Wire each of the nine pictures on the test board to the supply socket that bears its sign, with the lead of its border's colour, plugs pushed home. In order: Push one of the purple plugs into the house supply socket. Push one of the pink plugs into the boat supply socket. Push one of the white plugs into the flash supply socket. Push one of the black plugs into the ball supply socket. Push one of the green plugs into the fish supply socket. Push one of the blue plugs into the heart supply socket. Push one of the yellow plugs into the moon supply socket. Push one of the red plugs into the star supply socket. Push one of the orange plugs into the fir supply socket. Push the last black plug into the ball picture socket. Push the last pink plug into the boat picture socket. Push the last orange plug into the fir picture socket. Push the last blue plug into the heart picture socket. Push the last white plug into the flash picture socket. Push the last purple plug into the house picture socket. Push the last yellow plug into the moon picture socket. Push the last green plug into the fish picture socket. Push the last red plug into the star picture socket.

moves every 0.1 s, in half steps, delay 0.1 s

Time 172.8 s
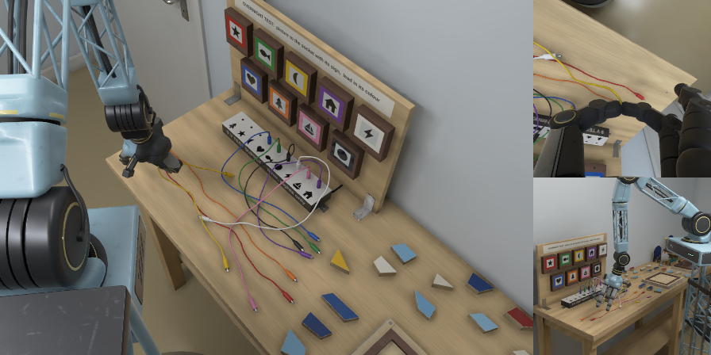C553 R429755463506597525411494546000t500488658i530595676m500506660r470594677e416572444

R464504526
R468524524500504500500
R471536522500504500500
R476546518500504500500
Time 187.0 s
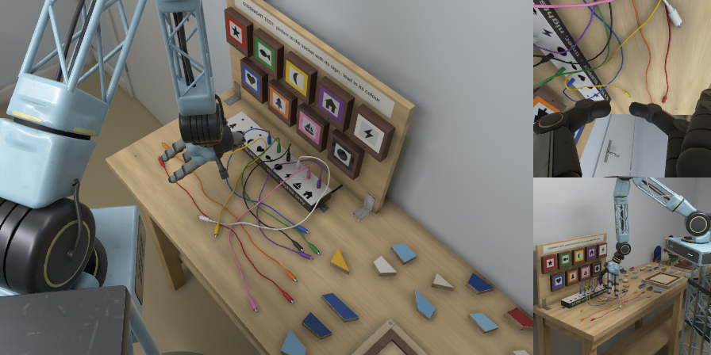C553 R465745468490585551404506472024t500473658i530624657m500520660r470625657e466570433

R465500559524500558500t500504500e595558488
R468518564521490553500t500504500e598580493
R477538570516482542500t500500499m500498499r500499501
R484556570507470524500t500503498i500498502m500494497r500495504
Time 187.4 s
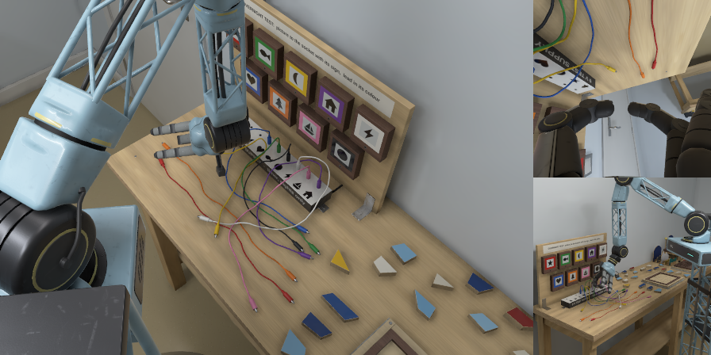C553 R458747479463571560408479468019t500477658i530624657m500519660r470625657e483584432

R489564570499462506500t500500499i500500499m500499500r500500501
R492560560494456484500t500502501m500502501
R492548549492454469500i500502498
R492534539491454461500i500505496r500501499
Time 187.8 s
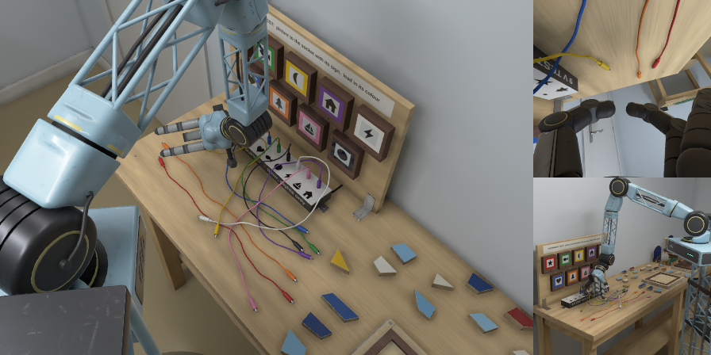C553 R455760493448573544422480441017t500478658i530620661m500518660r470624657e478596441

R492528532487454456500
R493522526486456457500i500503497
R492520524486460461500
R494518521487468470500
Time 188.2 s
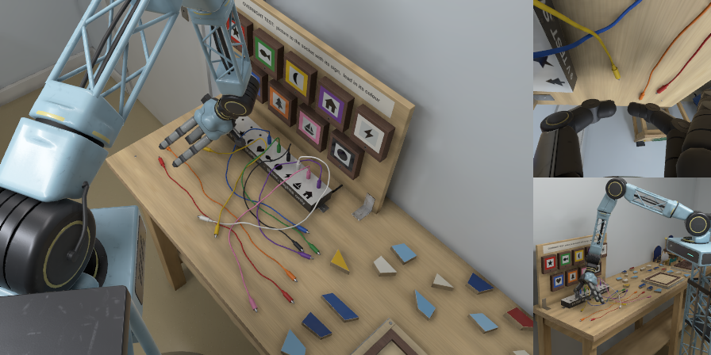C553 R455765497459588525438493422017t500479658i530625657m500519660r470624657e456595450

R497516514490478478500
R499512506494488487500
R498508501497494495500
R500504500499498498500
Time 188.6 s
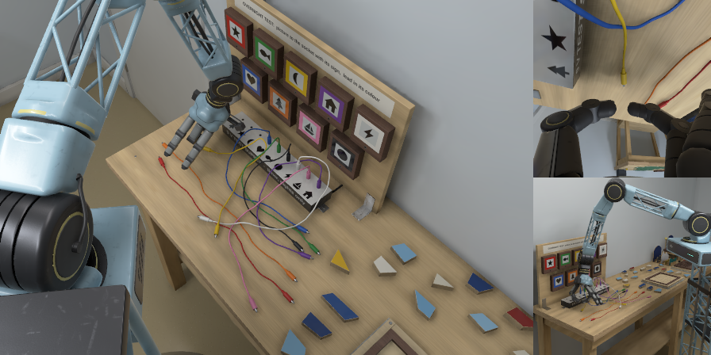C553 R454768500468594514449495414017t500479658i530625657m500519660r470624657e445598454

hold
hold
R501502497
R506512494500490500500
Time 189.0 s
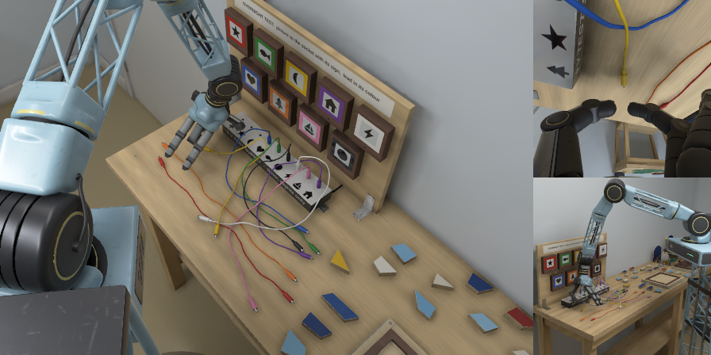C553 R454769499468594514450496414017t500479658i530625657m500519660r470624657e444598454

R512524489499478498500
R521538484497464499500
R523548480498458501500
R521550484500466500500
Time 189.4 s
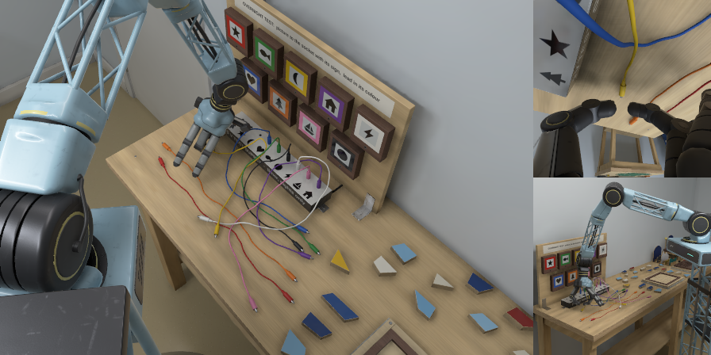C553 R458776496466594505470494405017t500479658i530625657m500519660r470624657e446606457

R512542492500480500500
R502530496
R499520498
hold
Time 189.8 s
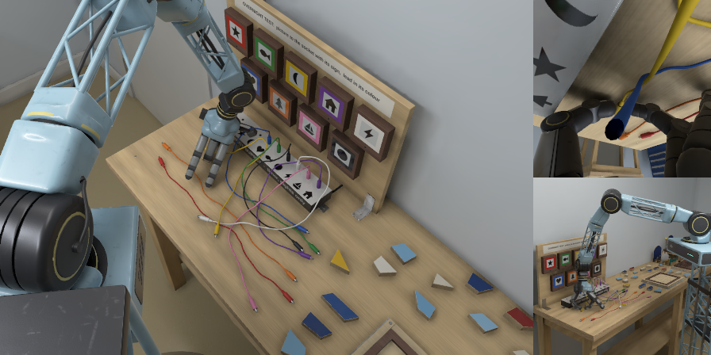C553 R459783495466594502479495402016t500479657i530625657m500519660r470624657e447613458

hold
hold
R503504498t500499501
hold
R504504499
